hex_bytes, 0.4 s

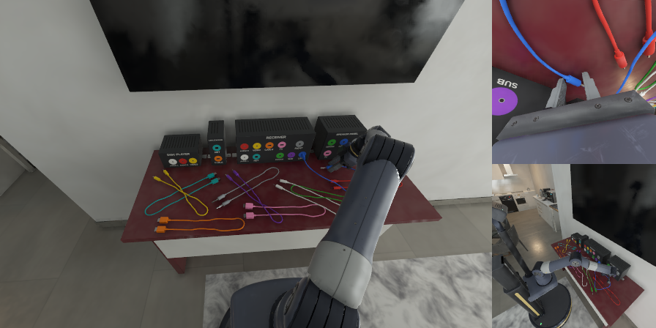R 392 661 628, -44 88 16, -34 1 -94, 34. Base. Head -6 46. Camera 676, 0 72 70, 100 0 0

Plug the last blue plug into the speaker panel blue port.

8008018008107FE818FFB800800800800800
